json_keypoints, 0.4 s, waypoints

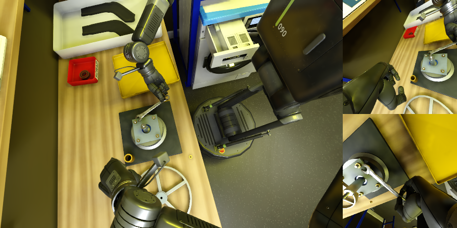R 416 -34 101, -36 88 -32, 2 -34 -94, 0, tips 19 40 106, 19 52 107, 7 45 63, -11 43 56, -22 42 51. L 567 200 213, 0 0 -100, -70 71 0, 8, tips 17 -30 106, 18 -63 108, 6 -43 74, -10 -40 66, -21 -39 59. Base. Camera 412 222 710, -2 -31 -95, -97 23 -6
{"right": {"points": [458.6, -139.8, 139.2, 415.6, -31.1, 110.2, 416.0, -37.8, 91.4], "thumb": [19.1, 39.7, 105.6], "index": [19.1, 52.2, 107.1], "middle": [6.6, 44.7, 63.1], "ring": [-10.5, 43.3, 56.1], "little": [-21.8, 41.8, 51.3]}, "left": {"points": [567.5, 200.1, 332.9, 557.3, 209.9, 212.9, 576.9, 190.0, 212.8], "thumb": [17.4, -30.4, 106.3], "index": [17.7, -63.3, 107.8], "middle": [6.5, -43.4, 74.0], "ring": [-9.8, -40.2, 65.7], "little": [-21.0, -39.3, 59.4]}, "base": [0.0, 0.0, 0.000]}

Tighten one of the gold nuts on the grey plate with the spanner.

{"right": {"points": [460.3, -136.3, 137.8, 418.4, -27.5, 107.8, 418.8, -34.4, 88.9], "thumb": [22.1, 63.7, 87.6], "index": [25.1, 29.2, 88.1], "middle": [6.6, 44.7, 63.8], "ring": [-10.7, 43.5, 55.7], "little": [-21.6, 41.6, 51.8]}, "left": {"points": [567.5, 199.9, 332.8, 557.4, 209.6, 212.8, 576.8, 190.0, 212.8], "thumb": [17.0, -30.9, 106.1], "index": [17.6, -63.2, 107.2], "middle": [5.7, -43.4, 74.0], "ring": [-9.8, -40.4, 65.7], "little": [-21.4, -39.2, 58.8]}, "base": [0.0, -0.2, 0.000]}
